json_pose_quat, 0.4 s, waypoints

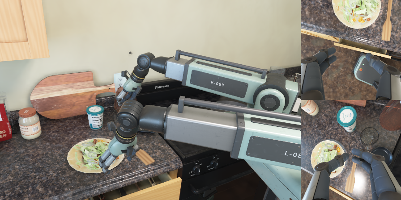R 492 -553 188, 36 -26 -89, -80 -58 -15, 6, tips 0 -13 143, 12 10 145, -12 10 145. L 560 -194 154, 10 -33 -94, -92 -38 4, 73, tips 0 46 146, 12 -44 147, -12 -44 147. Camera 640 440 707, -24 -86 -45, -97 25 5
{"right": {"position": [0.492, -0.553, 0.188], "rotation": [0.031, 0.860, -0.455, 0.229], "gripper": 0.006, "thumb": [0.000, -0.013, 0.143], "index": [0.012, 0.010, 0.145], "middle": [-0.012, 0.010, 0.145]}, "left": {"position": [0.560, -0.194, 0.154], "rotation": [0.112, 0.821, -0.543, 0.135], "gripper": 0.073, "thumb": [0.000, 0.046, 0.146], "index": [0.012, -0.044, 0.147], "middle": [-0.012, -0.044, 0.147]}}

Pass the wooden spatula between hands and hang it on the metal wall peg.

{"right": {"position": [0.493, -0.551, 0.142], "rotation": [0.048, 0.821, -0.522, 0.226], "gripper": 0.016, "thumb": [0.000, -0.017, 0.145], "index": [0.012, 0.016, 0.147], "middle": [-0.012, 0.016, 0.147]}, "left": {"position": [0.473, -0.227, 0.119], "rotation": [0.010, 0.854, -0.519, 0.030], "index": [0.012, -0.045, 0.147], "middle": [-0.012, -0.045, 0.147]}}
